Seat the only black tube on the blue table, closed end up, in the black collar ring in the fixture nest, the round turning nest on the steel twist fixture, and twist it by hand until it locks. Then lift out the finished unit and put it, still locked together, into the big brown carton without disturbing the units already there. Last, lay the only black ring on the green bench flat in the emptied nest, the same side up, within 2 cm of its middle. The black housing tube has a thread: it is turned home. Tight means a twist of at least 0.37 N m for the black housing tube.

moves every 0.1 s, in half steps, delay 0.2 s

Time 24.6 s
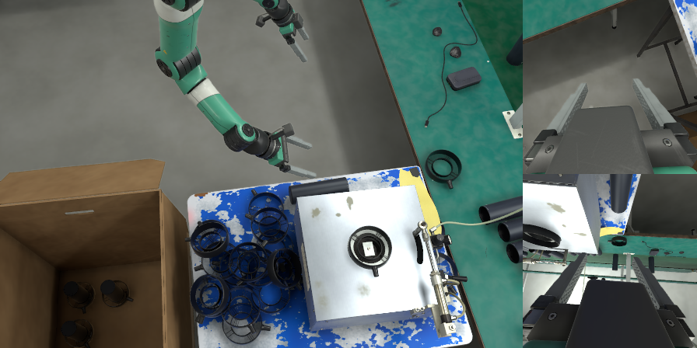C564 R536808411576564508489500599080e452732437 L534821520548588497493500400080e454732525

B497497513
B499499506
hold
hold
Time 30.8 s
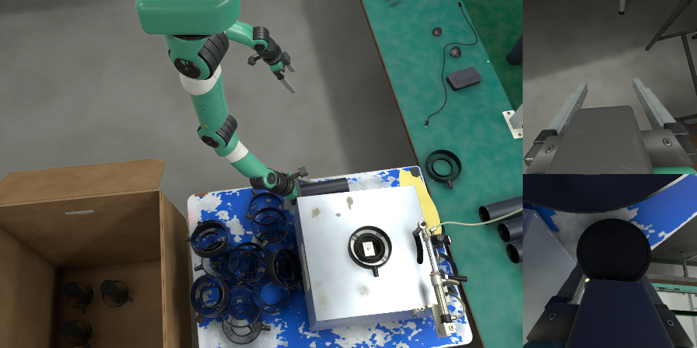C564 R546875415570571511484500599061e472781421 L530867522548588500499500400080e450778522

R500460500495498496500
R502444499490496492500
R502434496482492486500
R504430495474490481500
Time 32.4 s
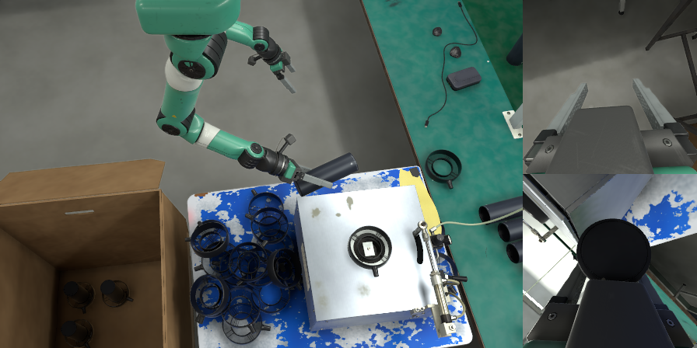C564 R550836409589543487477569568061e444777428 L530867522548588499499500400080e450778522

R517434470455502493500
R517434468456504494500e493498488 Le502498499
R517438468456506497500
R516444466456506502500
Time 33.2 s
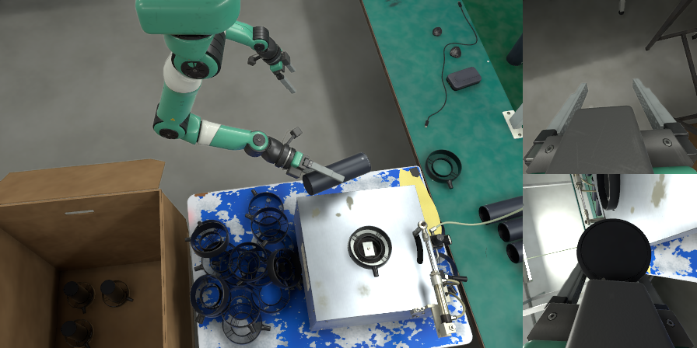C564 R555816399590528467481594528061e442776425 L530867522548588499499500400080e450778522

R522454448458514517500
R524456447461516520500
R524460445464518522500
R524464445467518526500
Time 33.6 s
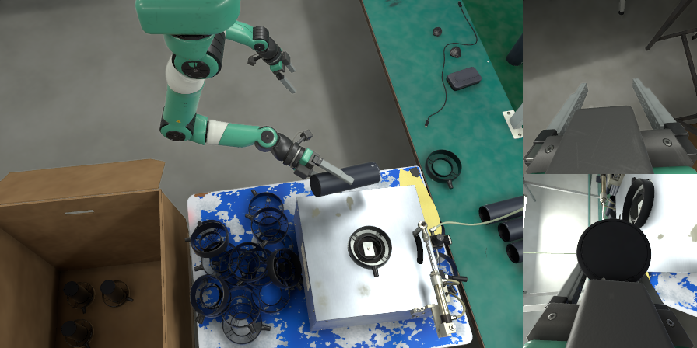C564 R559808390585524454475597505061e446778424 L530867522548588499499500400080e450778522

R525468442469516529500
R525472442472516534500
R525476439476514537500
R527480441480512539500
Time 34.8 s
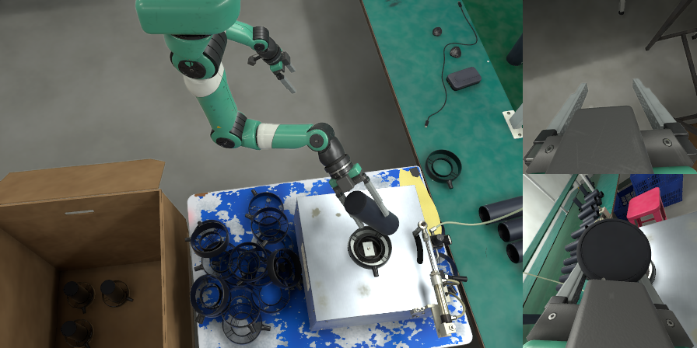C564 R572798360552548430419555478061e483779419 L530867522548588499499500400080e450778522

R518504461503486543500
R517504463503484543500
R516504469505482542500
R515504472507480541500
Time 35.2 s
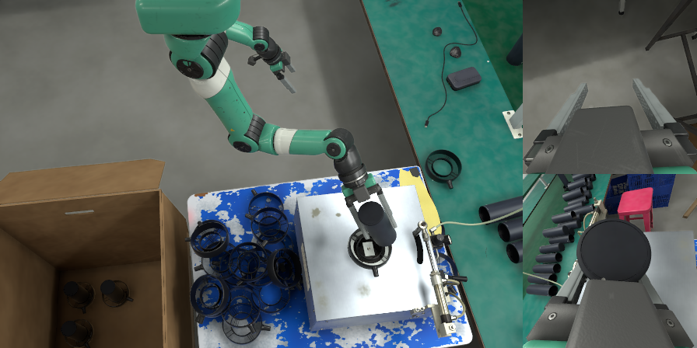C564 R575798354545560434411536472061e491777415 L530867522548588499499500400080e450778522

R513506475508478540500
R511506476510476539500
R507506481510476534500
R506504487509480530500
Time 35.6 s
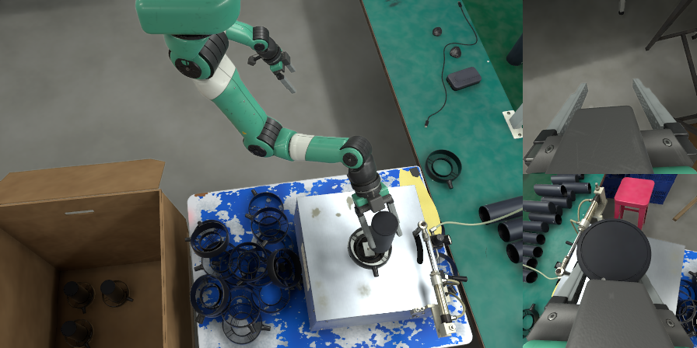C564 R578800349535574442409512461061e504770407 L530867522548588499499500400080e450778522

R505504492507484522500
R504502495507488515500
hold
R499500498502498503500
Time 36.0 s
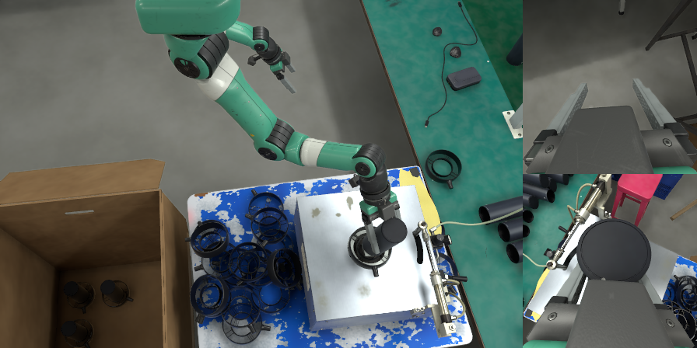C564 R579800347529581449413501451061e509766403 L530867522548588499499500400080e450778522

hold
hold
hold
R499510503
R497522507
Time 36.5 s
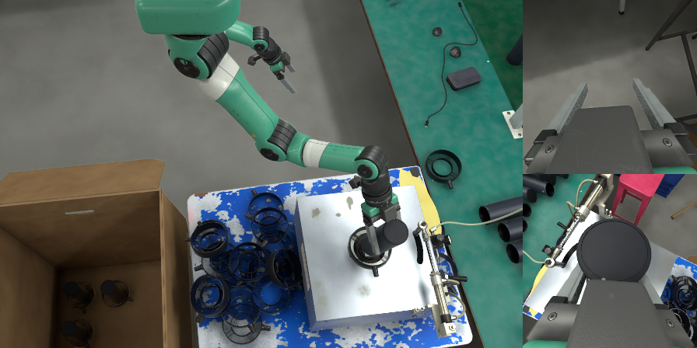C564 R579800347528582450413500451061e510765403 L530867522548588500499500400080e450778522

R496532509
R496534509
R499530506
R499526503
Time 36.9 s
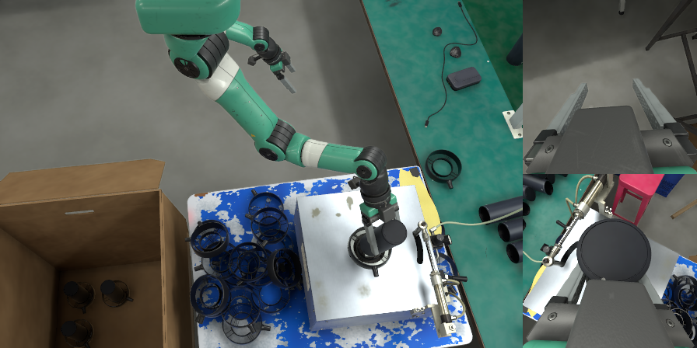C564 R579803348528582450413500451061e509766404 L530867522548588500499500400080e450778522

R502518499
R502510496
R502504496497500499500
R501502497496500498500
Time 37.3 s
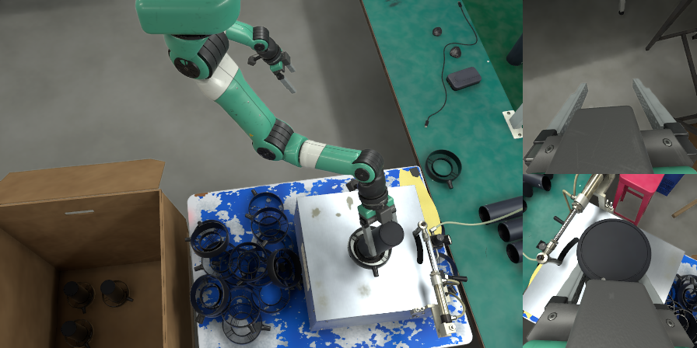C564 R579808348528582450413500451061e507767404 L530867522548588500499500400080e450778522

R498502504492500495500
R495502508489500493500
R493502511485500491500
R492506514483500492500
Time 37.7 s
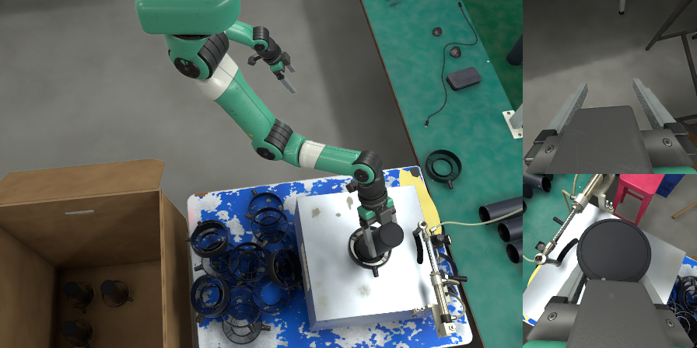C564 R579809348530580448413500451061e506768406 L530867522548588500499500400080e450778522

R492506514483500492500
R494506513486500492500
R495506510
R496508505495500496500
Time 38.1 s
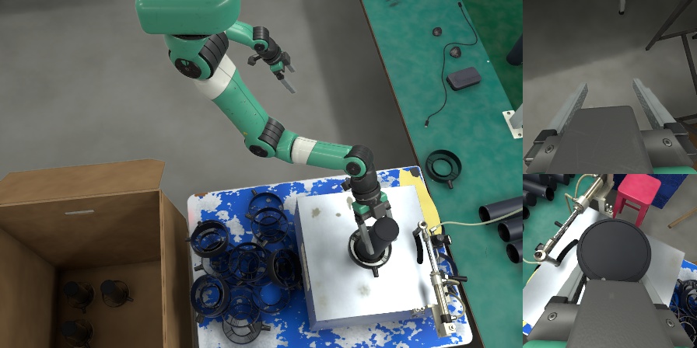C564 R577810350534573440413500451061e501772410 L530867522548588500499500400080e450778522

hold
hold
hold
hold
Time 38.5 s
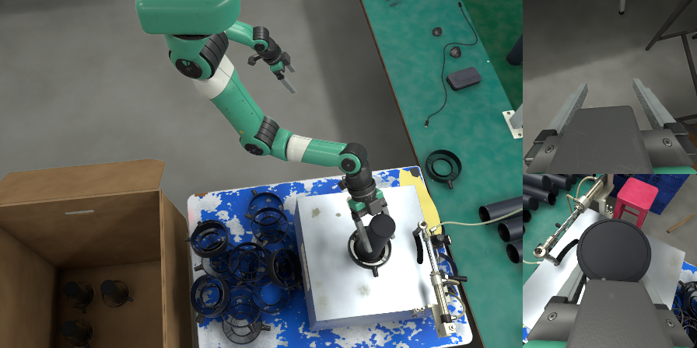C564 R577811351535570438413500451061e499773411 L530867522548588500499500400080e450778522

R500506500
R500514500
R500526500
R501534502
R498536501
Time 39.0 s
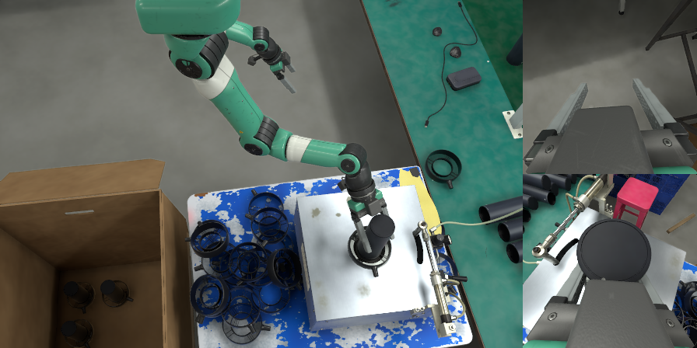C564 R577812351535570438413500451061e499773411 L530867522548588500499500400080e450778522

R499534503
R500528500
R500522500
R500516500
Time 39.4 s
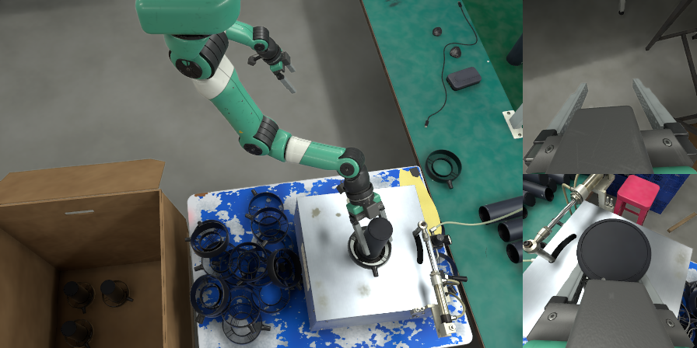C564 R577819351535570438413500451061e498773411 L530867522548588500499500400080e450778522

R500510500
R500510500
hold
hold
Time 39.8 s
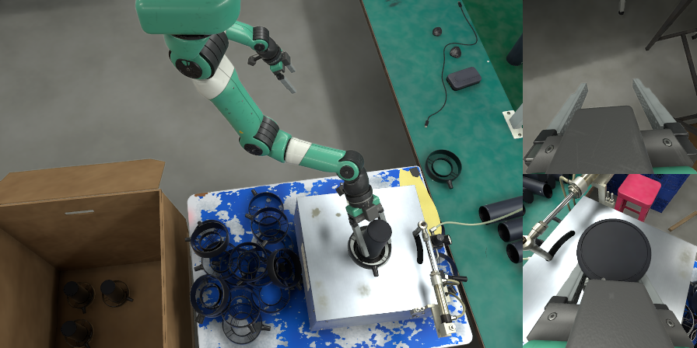C564 R577820351535571439413500451061e499773411 L530867521548588499499500400080e450778522

hold
R498508501498506501500
R497508499497512499500
R494508499497520499500
R494508499498528501500
R494508499498532501500
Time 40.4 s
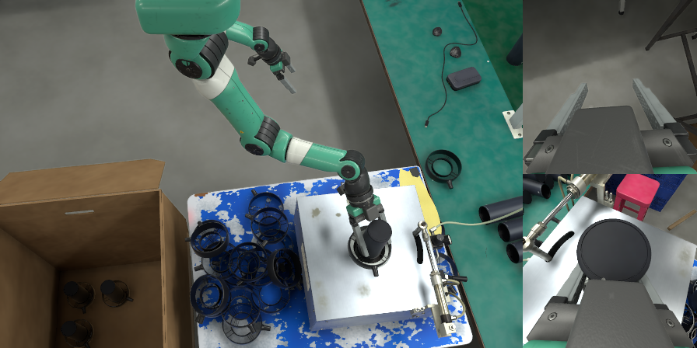C564 R577820351533571438412500453061e500773411 L530867521548588499499500400080e450778522

R494508499498534501500
R493508500498534501500
R493508500498534501500
R493508500498534501500
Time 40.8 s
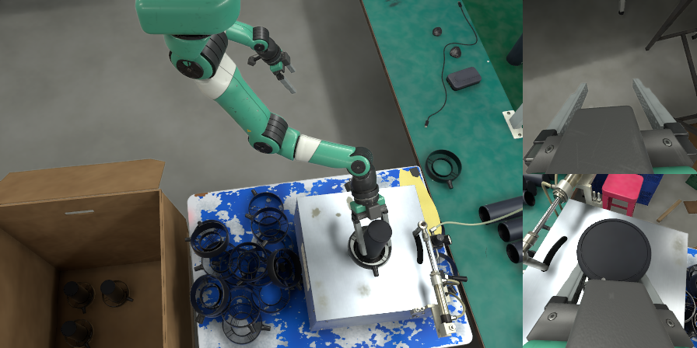C564 R576820351522571433405500469061e505770411 L530867521548588499499500400080e450778522

R493508500498532501500
R494508502498528501500
R494508502498524501500
R494508502498520501500
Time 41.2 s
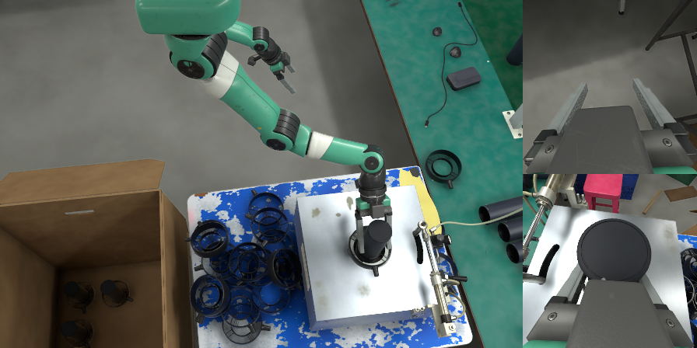C564 R575821350508571430401500489061e515763410 L530867521548588499499500400080e450778522

R493508500500520500500
R493508500500520500500
R494508502500518500500
R495508503500516500500
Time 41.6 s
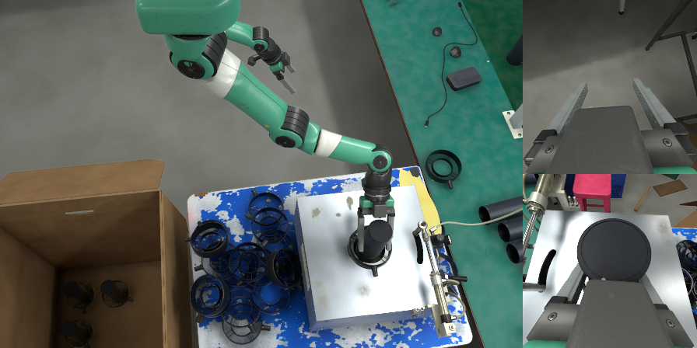C564 R575821350502570429400500497062e518761410 L529867521548588499499500400080e450778522

hold
hold
hold
hold
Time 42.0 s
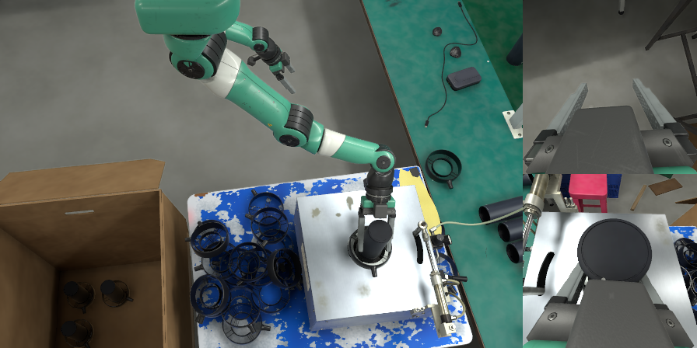C564 R574821350500570429400500500062e520759409 L529867521548588499499500400080e450778522

R495508503500512500519
hold
hold
hold
hold
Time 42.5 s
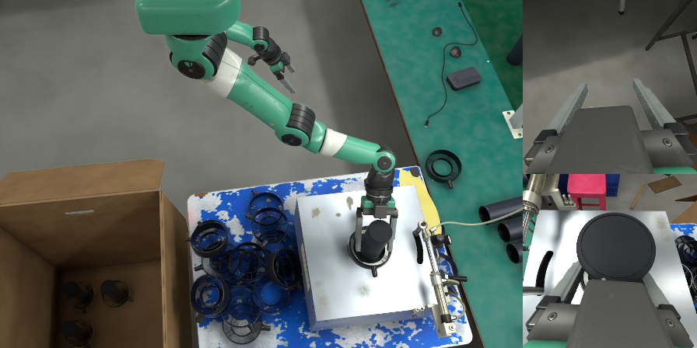C564 R575822351498570429400500503080e522757409 L530867522548588500499500400080e450778522

hold
R498498501502502499500
R498496501503502498500
R499488503508506497500
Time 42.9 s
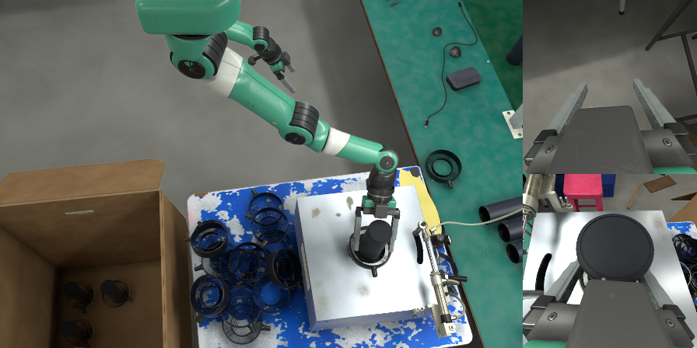C564 R574821350496570429400500505080e522756409 L530867522548588500499500400080e450778522

R499476506515508498500
R500462507526514496500
R499452510532518494500
R500444512538520493500
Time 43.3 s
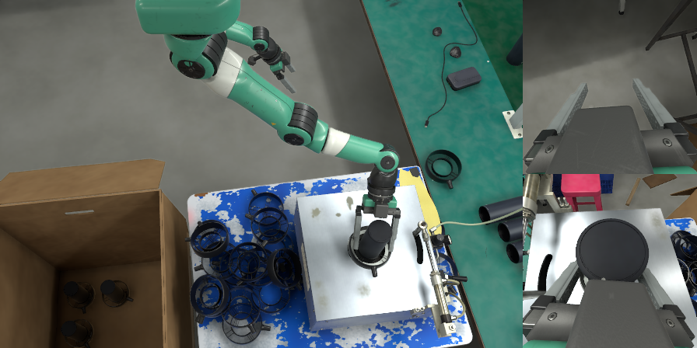C564 R574819351495574433400501509080e522757408 L530867522548588500499500400080e450778522

R501438513540522492500
R501438513541520493500
R501442513536520494500
R500452512530516495500
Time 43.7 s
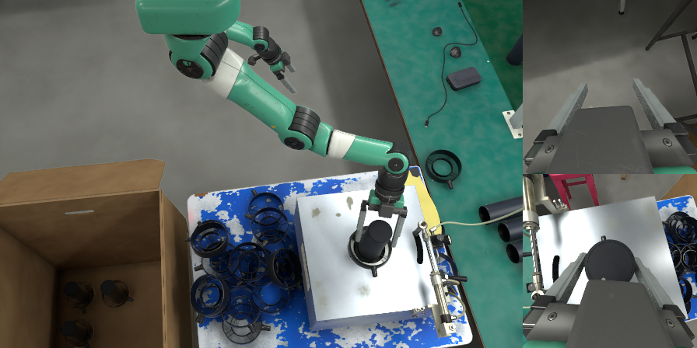C564 R574809353491587452402502521080e524752402 L530867522548588499499500400080e450778522

R501466509521512496500
R500480504515508498500
hold
hold
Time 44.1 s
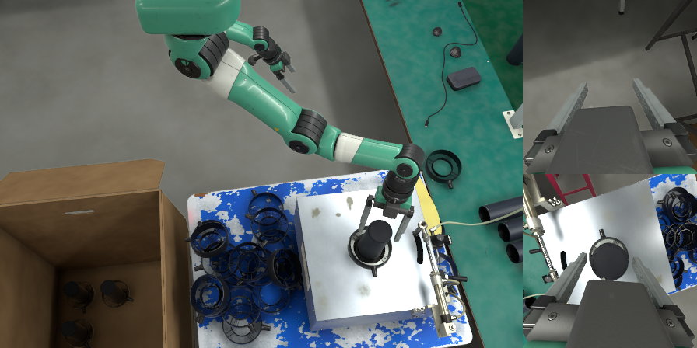C564 R574801355491594468405500530080e526747398 L530867521548588499499500400080e450778522

hold
hold
R500500500500500500460
R500500500500500500460
R500500500500500500460
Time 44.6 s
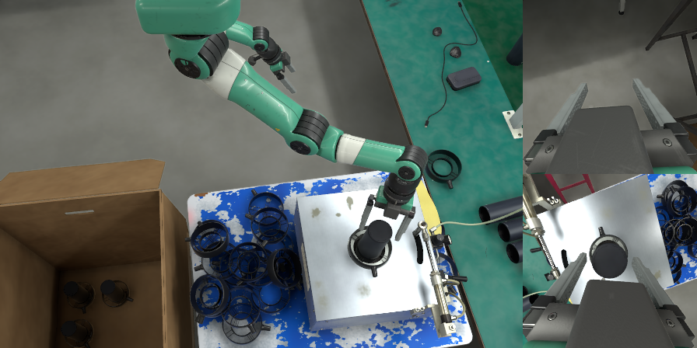C564 R574801355490595471405500531080e526747397 L530867522548588500499500400080e450778522

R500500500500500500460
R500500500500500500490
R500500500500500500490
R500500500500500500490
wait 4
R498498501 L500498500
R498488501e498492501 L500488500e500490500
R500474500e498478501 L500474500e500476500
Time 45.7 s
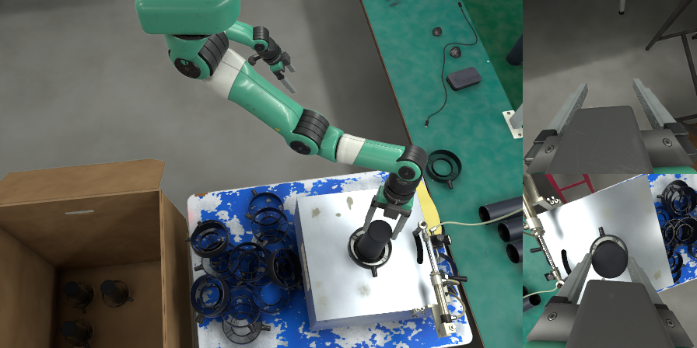C564 R574801355490595471405500531062e526747397 L530867522548588500499500400080e450778522

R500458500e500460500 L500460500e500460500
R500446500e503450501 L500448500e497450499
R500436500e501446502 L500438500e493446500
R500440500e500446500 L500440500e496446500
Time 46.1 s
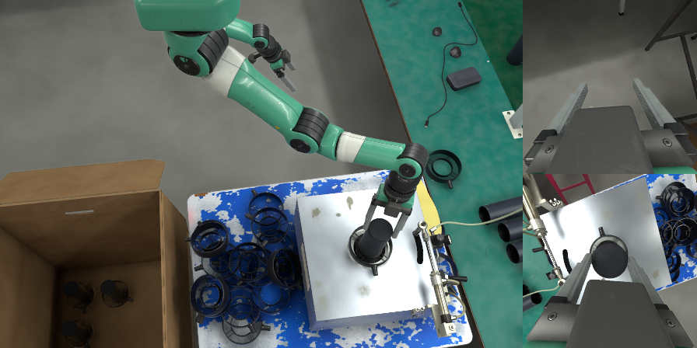C564 R574796355490595471405500531063e526741397 L530862522548588500499500400080e449773522

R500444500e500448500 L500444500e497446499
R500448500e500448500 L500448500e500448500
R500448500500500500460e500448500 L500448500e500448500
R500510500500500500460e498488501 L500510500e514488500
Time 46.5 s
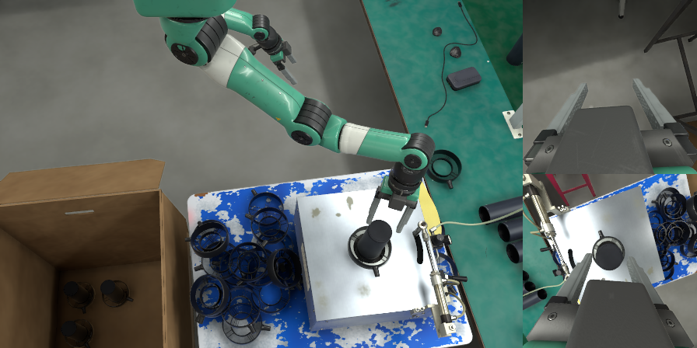C564 R574785355491595471405500531052e526732397 L530852522548588500499500400080e449764522

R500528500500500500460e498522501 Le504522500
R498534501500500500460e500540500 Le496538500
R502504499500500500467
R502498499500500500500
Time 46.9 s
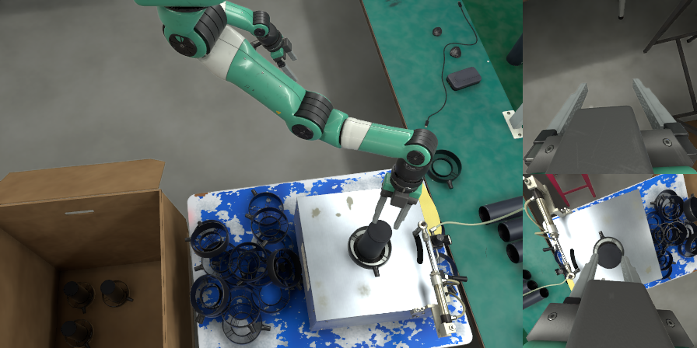C564 R574786355490595471405500531026e526733397 L530852522548588500499500400080e450764522

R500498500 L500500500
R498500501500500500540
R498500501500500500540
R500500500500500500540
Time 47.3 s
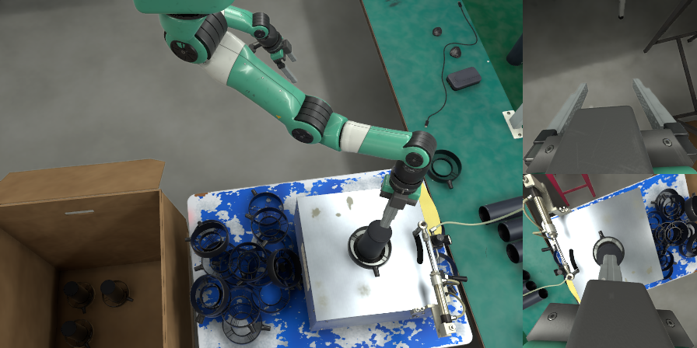C564 R574786355490595471405500531000e526733397 L530852522548588500499500400080e449765522

R500500500500500500540
R500500500500500500540
R500500500500500500540
hold
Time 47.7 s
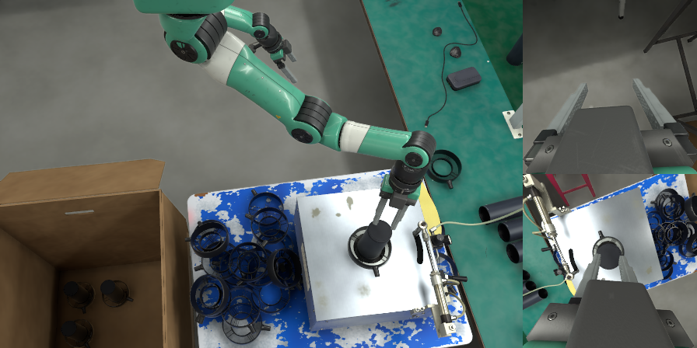C564 R574786355490595471405500531047e526734397 L530852522548588500499500400080e449765522

hold
hold
hold
hold
